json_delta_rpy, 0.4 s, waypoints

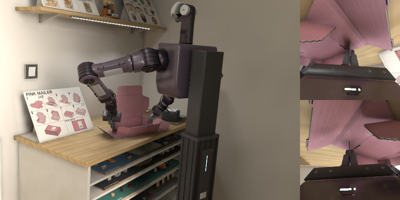R 507 -150 49, 42 40 -82, -70 72 -1, 3. L 495 153 48, 45 -37 -81, 64 77 1, 3. Base. Camera -1112 1118 569, 78 -60 -18, -60 -79 7

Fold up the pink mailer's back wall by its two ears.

{"right": {"position": {"x": -8.3, "y": 17.8, "z": -0.6}, "rotation": {"roll": -1.0, "pitch": 1.2, "yaw": -21.5}, "grip": 0.22}, "left": {"position": {"x": -9.5, "y": -32.0, "z": -4.4}, "rotation": {"roll": 1.7, "pitch": 2.6, "yaw": 40.5}, "grip": 0.04}, "base": {"forward": 0.2, "left": 0.1, "turn_left": 0.0}}
